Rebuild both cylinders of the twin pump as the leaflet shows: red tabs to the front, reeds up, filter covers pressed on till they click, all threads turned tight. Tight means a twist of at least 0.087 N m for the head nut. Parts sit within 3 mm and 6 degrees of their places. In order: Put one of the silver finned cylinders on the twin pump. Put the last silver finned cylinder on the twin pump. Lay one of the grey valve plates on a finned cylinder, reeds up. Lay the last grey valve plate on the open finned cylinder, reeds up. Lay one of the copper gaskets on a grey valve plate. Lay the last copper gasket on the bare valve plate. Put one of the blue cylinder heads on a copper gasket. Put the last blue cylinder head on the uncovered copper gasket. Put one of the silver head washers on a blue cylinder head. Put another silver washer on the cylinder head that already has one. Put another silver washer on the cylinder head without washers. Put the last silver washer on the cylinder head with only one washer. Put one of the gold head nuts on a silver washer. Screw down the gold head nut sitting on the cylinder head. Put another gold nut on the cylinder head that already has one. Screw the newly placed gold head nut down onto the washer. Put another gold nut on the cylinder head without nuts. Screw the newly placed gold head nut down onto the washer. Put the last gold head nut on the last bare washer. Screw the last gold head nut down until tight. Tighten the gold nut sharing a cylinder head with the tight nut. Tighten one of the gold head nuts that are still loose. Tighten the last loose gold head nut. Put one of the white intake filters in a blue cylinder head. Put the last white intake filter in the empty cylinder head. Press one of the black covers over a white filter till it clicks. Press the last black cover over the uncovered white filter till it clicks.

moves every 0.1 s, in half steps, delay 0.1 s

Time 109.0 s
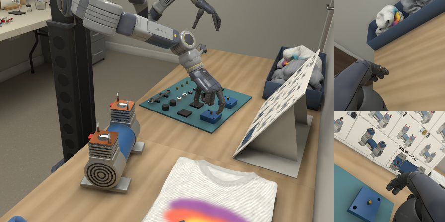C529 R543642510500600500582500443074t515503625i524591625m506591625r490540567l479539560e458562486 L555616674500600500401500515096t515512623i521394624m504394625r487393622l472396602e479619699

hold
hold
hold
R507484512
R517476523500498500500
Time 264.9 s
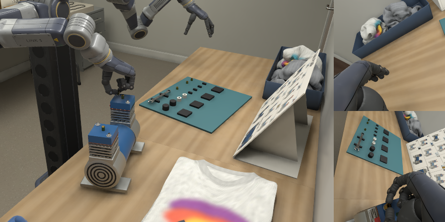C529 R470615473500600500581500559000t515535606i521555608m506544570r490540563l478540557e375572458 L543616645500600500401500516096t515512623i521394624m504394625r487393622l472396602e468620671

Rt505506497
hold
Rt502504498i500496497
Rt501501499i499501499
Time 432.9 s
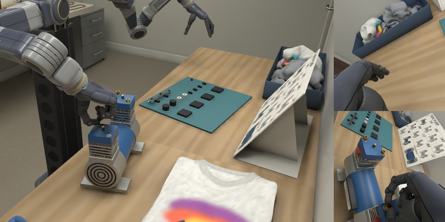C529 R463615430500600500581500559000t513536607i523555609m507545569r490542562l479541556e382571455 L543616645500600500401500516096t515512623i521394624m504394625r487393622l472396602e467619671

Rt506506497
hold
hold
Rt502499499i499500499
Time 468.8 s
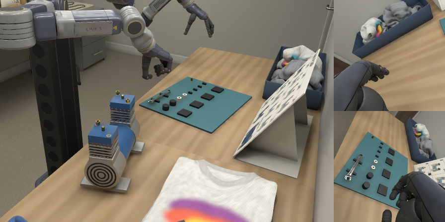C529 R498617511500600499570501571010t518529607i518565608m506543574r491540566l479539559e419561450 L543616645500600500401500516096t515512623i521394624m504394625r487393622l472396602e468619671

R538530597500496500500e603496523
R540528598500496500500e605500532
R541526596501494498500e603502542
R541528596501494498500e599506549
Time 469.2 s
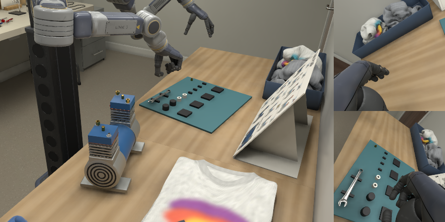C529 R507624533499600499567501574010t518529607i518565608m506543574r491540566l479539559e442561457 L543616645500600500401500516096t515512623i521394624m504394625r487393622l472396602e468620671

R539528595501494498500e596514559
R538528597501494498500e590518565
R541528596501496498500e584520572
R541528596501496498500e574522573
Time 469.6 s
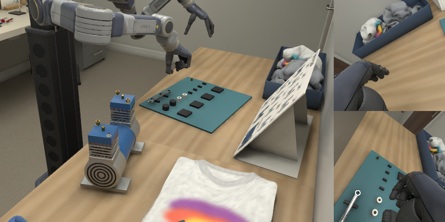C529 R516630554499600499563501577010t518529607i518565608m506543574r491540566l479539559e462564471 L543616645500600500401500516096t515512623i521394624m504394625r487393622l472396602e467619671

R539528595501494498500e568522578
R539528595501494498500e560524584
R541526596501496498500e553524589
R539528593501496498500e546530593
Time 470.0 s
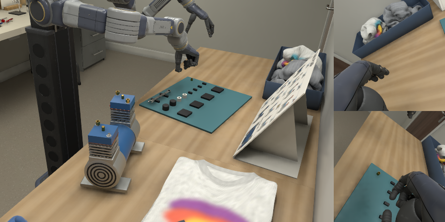C529 R526637576500600499560501580010t518529607i518565608m506543574r491540566l479539559e476569490 L543616645500600500401500516096t515512623i521394624m504394625r487393622l472396602e468620671

R539528593501494498500e536536597
R538528589501494498500e528534596
R529530568e518528579
R519528544502498499500e508526554
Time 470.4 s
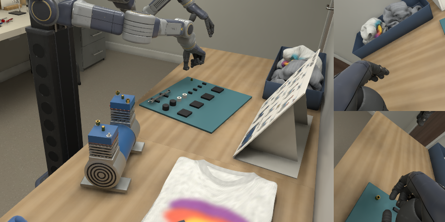C529 R534643596500600499557501582010t518529607i518565608m506543574r491540566l479539559e483575510 L543616645500600500401500516096t515512623i521394624m504394625r487393622l472396602e468620671

R509516519e503518528
R501506502
R499500498
hold
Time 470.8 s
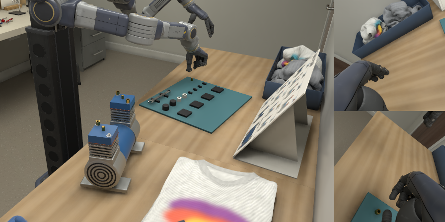C529 R536646600500600500556500583010t518529607i518565608m506543574r491540566l479539559e483577513 L543616645500600500401500516096t515512623i521394624m504394625r487393622l472396602e468620671

hold
hold
R499498498
hold
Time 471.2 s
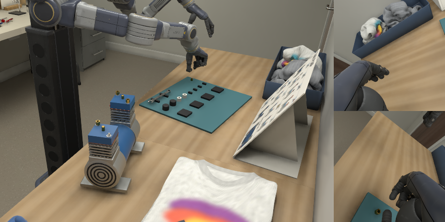C529 R536646601500600500556500583010t518529607i518565608m506543574r491540566l479539559e483577513 L543616645500600500401500516096t515512623i521394624m504394625r487393622l472396602e468620671

R497496497
hold
hold
hold
R498518499
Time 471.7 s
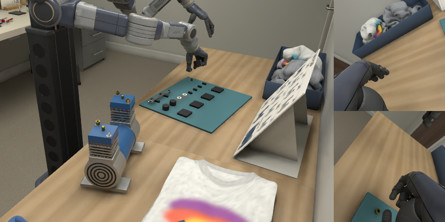C529 R536646600500600500556500583010t518529607i518565608m506543574r491540566l479539559e483577513 L543616645500600500401500516096t515512623i521394624m504394625r487393622l472396602e468620671

R499536498
R497544497
R496542499
R498536499
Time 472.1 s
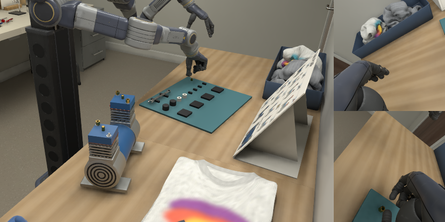C529 R536654600500600500557500583010t518529607i518565608m506543574r491540566l479539559e482583514 L543616645500600500401500516096t515512623i521394624m504394625r487393622l472396602e468620671

R498530499498500499500
R499516498
R496504499
Rt500499500e501496502
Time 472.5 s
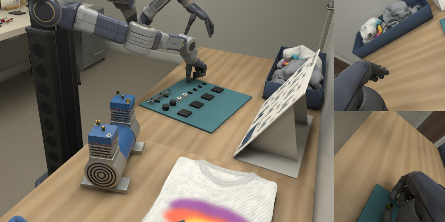C529 R537659600500600500556500583010t518529607i518565607m506543574r491540566l479539559e482585516 L543616645500600500401500516096t515512623i521394624m504394625r487393622l472396602e468620671

hold
hold
Rt499504500i500497501
Rt500505500i501496501
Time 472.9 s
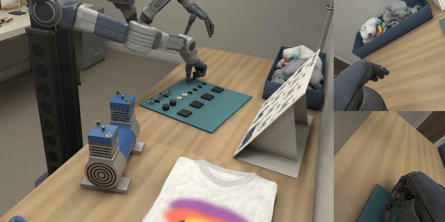C529 R537659600500600500557500582010t518529606i518565607m506543574r491540566l479539559e482585516 L543616645500600500401500516096t515512623i521394624m504394625r487393622l472396602e468620671

Ri501496501
Ri500495500
R497500497i500495500
Rt500501500i500495500
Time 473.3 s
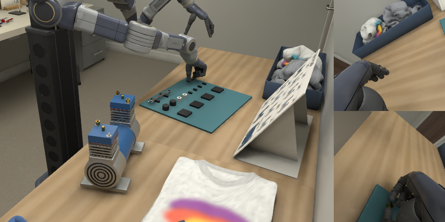C529 R537659600500600500557500582003t518534606i518559607m506543574r491540566l479539559e482585516 L543616645500600500401500516096t515512623i521394624m504394625r487393622l472396602e468620671

Rt500502500i501496501
Rt500499500i500499500
Rt500501499i500498499m500500499r500500499l500500499
Rt500504497i500496497m500500497r500500497l501500497
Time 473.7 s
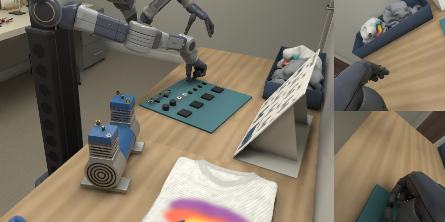C529 R537659600500600500557500583002t518534607i519557608m506543574r491540566l479539559e482584516 L543616645500600500401500516096t515512623i521394624m504394625r487393622l472396602e468620671

hold
Rt501506498i501495498m500500497r500500497l501501497
Rt501505498m500500497r500500497l501500497
Rm500500497l500500498
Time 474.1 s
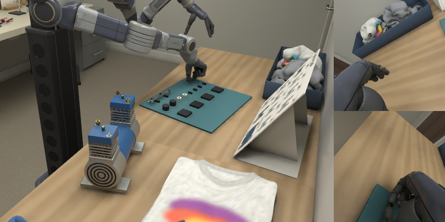C529 R536659600500600500557500582000t518535606i519556607m506544570r491540562l479539555e482584516 L543616645500600500401500516096t515512623i521394624m504394625r487393622l472396602e468620671

Rm500500497r500500497l500500498
Rm500500497r499500497l500500498
hold
R496498499m500500497r500501498l500501498
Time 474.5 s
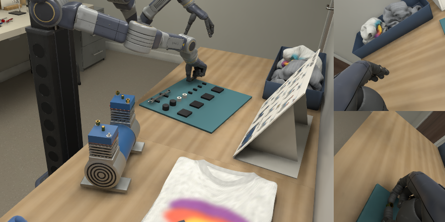C529 R536659600500600499557500582000t518535606i519556607m506544567r490539559l479539553e482584516 L543616645500600500401500516096t515512623i521394624m504394625r487393622l472396602e468620671

R496494499
R496488499
R498480499m500501498r499501499l500501499
R498478499
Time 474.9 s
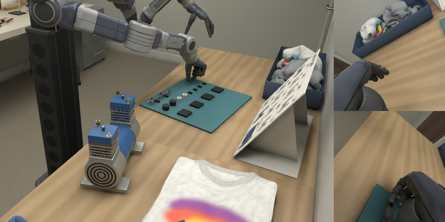C529 R536657600500600499556501583000t518535606i519556608m507544564r491540558l479540552e482583515 L543616645500600500401500516096t515512623i521394624m504394625r487393622l472396602e468620671

R498474499
R498470499r500501499l500501500
R498480499
hold
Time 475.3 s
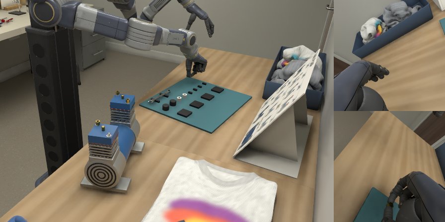C529 R536652600500600499556500583000t518535606i519556608m506545563r490541557l478542551e482581514 L543616645500600500401500516096t515512623i521394624m504394625r487393622l472396602e468620671

Rr500502499
hold
R495496495
R488484476
R482472452500502500500e494474447
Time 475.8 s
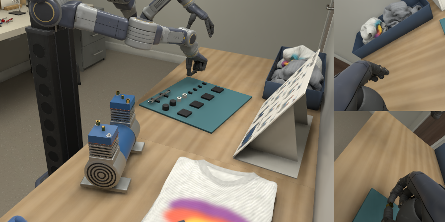C529 R535651598500600499556501583000t518535606i519556608m506545563r490543556l478542551e482580512 L543616645500600500401500516096t515512623i521394624m504394625r487393622l472396602e468620671

R474464427500504500500e487464424
R466462410500506500500e477468409
R464464403500506500500e466472404
R462466401499504502500e458472408
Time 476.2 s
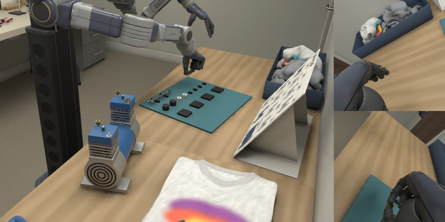C529 R530644583501600500559500581000t518535606i519556608m506545563r490543556l478542551e477573492 L543616645500600500401500516096t515512623i521394624m504394625r487393622l472396602e468620671

R462464403499504502500e450476410
R464464403500506500500e446476417
R464464403500506500500e438478421
R462464401499504502500e431484424
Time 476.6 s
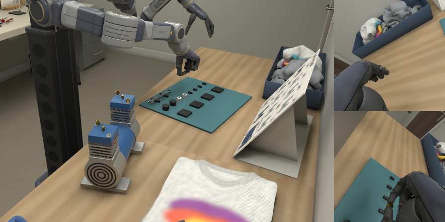C529 R523636561501600500563499578000t518535606i519556608m506545563r490543556l478542551e465567474 L543616645500600500401500516096t515512623i521394624m504394625r487393622l472396602e468620671

R464462401499504502500e425482430 Le501498498
R464464403499506502500e421484438
R464464403e417488445
R464462401500504500500e410490449
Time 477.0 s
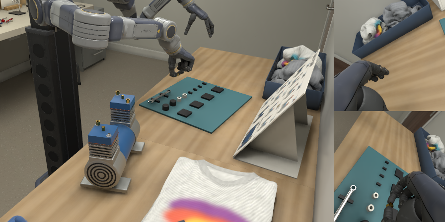C529 R514627538500600500566500575000t518535606i519556608m506545563r490543556l478542551e447563459 L543616645500600500401500516096t515512623i521394624m504394625r487393622l472396602e467620671

R464462403500506500500e410496457
R464464403499506502500e412496466
R464464403499504502500e412500472
R466464404500504500500e413504479
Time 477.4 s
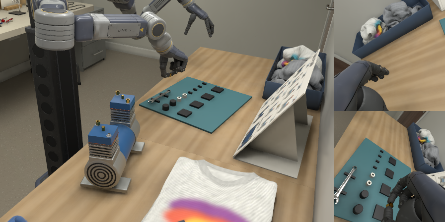C529 R507621519500600500569500573000t518535606i519556608m506545563r490543556l478542551e426563451 L543616645500600500401500516096t515512623i521394624m504394625r487393622l472396602e468620671

R466464404500506500500e419500487
R464466403499506502500e425500493
R464464403499504502500e433502497
R466464404499504502500e438498500
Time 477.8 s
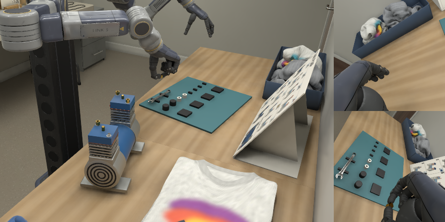C529 R500613498501600500571500570000t518535606i519556608m506545563r490543556l478542551e409563449 L543616645500600500401500516096t515512623i521394624m504394625r487393622l472396602e467619671

R466464404500506500500e443498503
R466466404500506500500e455498505
R464472401499504502500e462502504
R462480401499504502500e470504504
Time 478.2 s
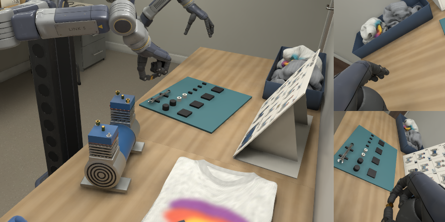C529 R492605476501600500574499567000t518535606i519556608m506545563r490543556l478542551e397563450 L543616645500600500401500516096t515512623i521394624m504394625r487393622l472396602e468619671

R463488399500506500500e472506505
R463496399500506500500e478502505
R463506399499506502500e487506503
R464512401499506502500e496512501
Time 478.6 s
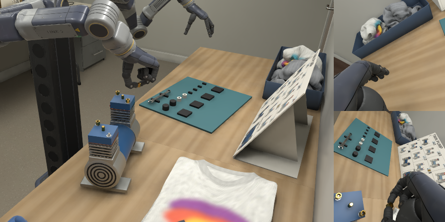C529 R484604454501600501577499564000t518535606i519556608m506545563r490543556l478542551e392565451 L543616645500600500401500516096t515512623i521394624m504394625r487393622l472396602e468620671

R464516401500506500500e500512500
R464522401e507508498
R464524403498504501500e516504496
R466524410498506501500e522510495
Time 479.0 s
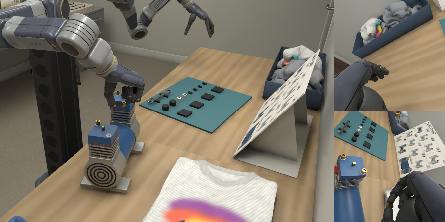C529 R475609429501600501579499561000t518535606i519556608m506545563r490543556l478542551e393567451 L543616645500600500401500516096t515512623i521394624m504394625r487393622l472396602e468620671

R473524431e522510495
R481524456e518504496
R491514479e511504499
hold
